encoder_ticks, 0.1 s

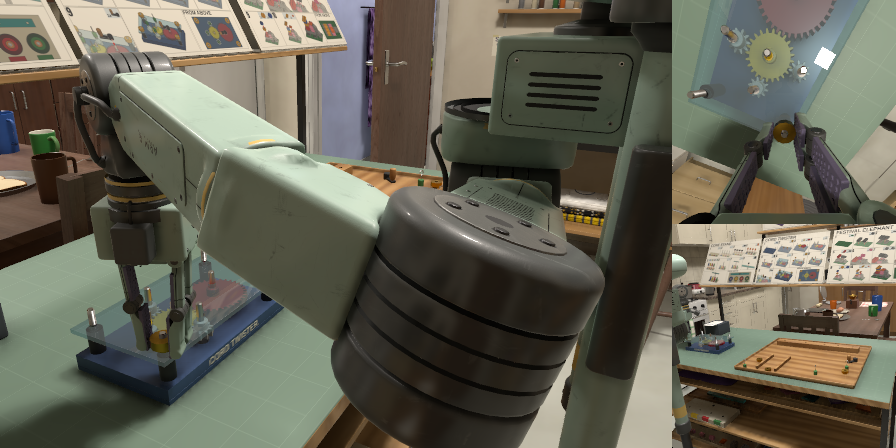R joints -104 99 73 127 73 98 37, 511 227 79, 1 0 -100, -89 -45 0, 25. Torso joints 600. Base. Camera 127 559 384, 44 -82 -36, -88 -47 0
870,3171,2877,3492,2874,3161,2474,25,600,0,0,2048

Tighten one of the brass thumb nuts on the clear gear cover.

866,3181,2883,3495,2874,3149,2589,15,601,0,0,2048
